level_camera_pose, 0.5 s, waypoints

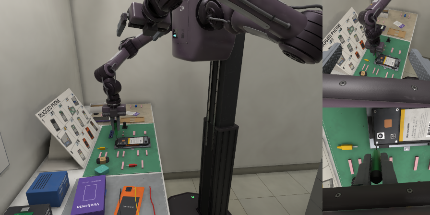R -230 450 950, 0 100 0, 99 0 13, 14. L -74 5 701, -42 45 79, 90 13 41, 110. Base. Camera 562, 0 34 94, 100 0 0
R442612488500600500599500513014 L482501425458545579590513541110 B500500500

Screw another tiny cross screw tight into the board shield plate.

R442612487500600500540500591000 L481501425458545579590513541110
